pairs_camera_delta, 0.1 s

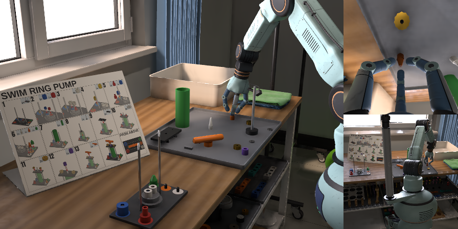R 251 -17 1662, -16 89 43, -93 2 -37, 27, tips 0 -22 146, 19 11 146, -19 11 146. Base. Camera 565, 0 -95 -32

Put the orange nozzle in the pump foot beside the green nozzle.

position x=+1 y=+13 z=+3 grip=-1 thumb thumb_x=+0 thumb_y=+1 thumb_z=+0 index index_x=+0 index_y=-1 index_z=+0 middle middle_x=+0 middle_y=+0 middle_z=+0 | base forward=+0 left=+0 turn_left=+0.0
